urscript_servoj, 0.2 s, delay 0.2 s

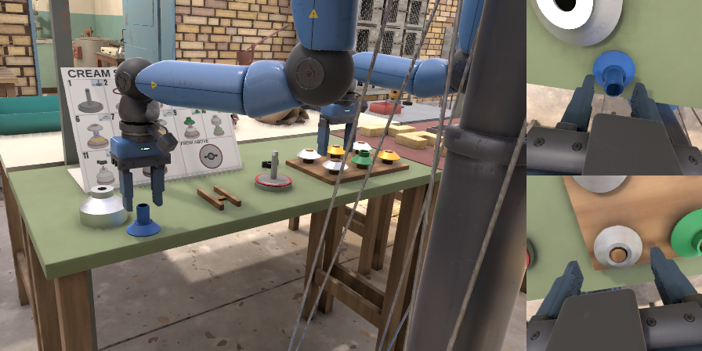R joints -7 -7 101 0 -94 7, 389 -180 84, 0 0 -100, 0 -100 0, 84. L joints 33 -10 99 0 -89 -32, 326 373 60, 0 0 -100, 0 -100 0, 46. Torso joints 845. Base. Camera -408 623 379, 77 -55 -33, -56 -82 6
servoj([-0.1167, -0.1222, 1.7549, -0.0036, -1.6337, 0.1159]) # right
rq_move(27) # right
servoj([0.5675, -0.1694, 1.7235, -0.0017, -1.5574, -0.5669]) # left
rq_move(130) # left
set_torso([0.845])
set_base([0.000, 0.000, 0.0000])

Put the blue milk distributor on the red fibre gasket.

servoj([0.5675, -0.1611, 1.6542, -0.0016, -1.4944, -0.5666]) # left
